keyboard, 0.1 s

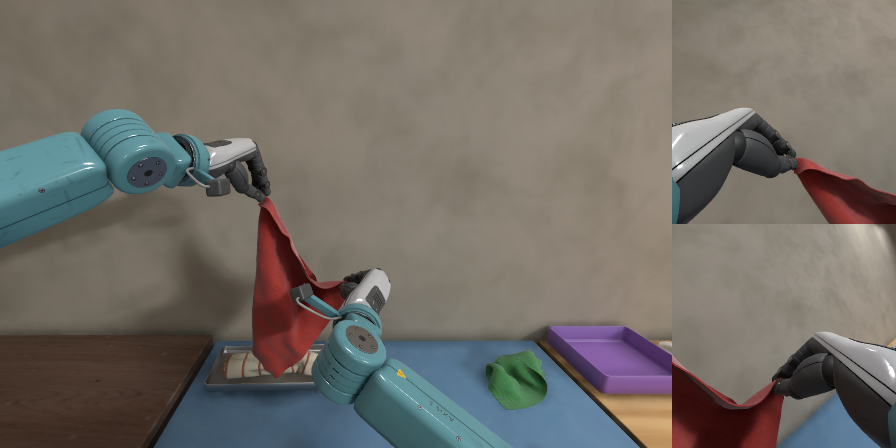R 22 248 531, -35 31 88, 81 -37 45, 0, tips 13 40 125, 20 50 126, 4 49 125. L -128 80 534, 25 73 64, -27 69 -68, 0, tips 15 -39 125, 20 -52 126, 4 -47 125. Base. Head 0 14. Camera 1323, 0 25 97, 100 0 0

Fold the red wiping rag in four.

R> a2 r1 s4 q1 l3 L> a7 f5 s5 k1
